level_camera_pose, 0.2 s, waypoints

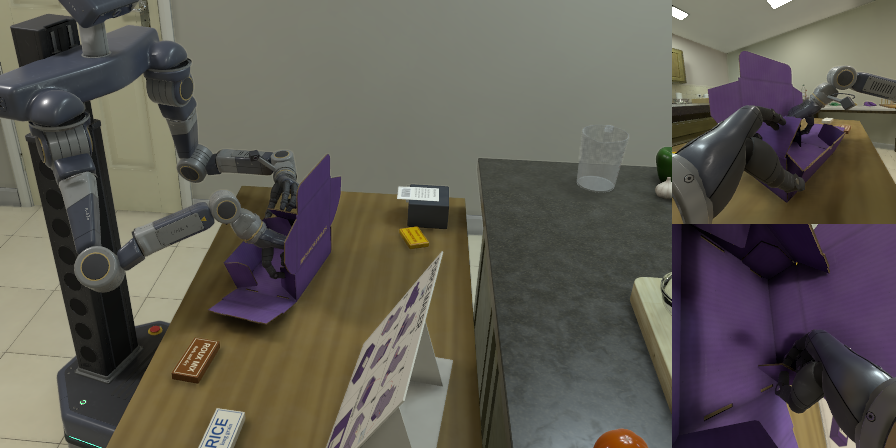R -113 970 1425, 20 92 -33, 88 -2 47, 0, tips 17 37 106, 19 51 107, 6 46 61, -10 43 56, -22 42 51. L -154 916 1648, -26 52 -81, -53 63 57, 90, tips 15 6 124, 24 -99 125, 6 -99 125, -10 -40 66, -21 -39 60. Base. Camera 1008, 0 50 87, 100 0 0
R472743606520592467588498547000t500500500i500500500m500500500r500500500l500500500 L462729662474552419447563557090t500500500i500500500m500500500r500500500l500500500 B500500500

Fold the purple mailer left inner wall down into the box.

R471746606518593467588500547000t504522485i505481484m500499502l501499501 L460729662471553420448561560095t500503500i500497500m499496501l501500500
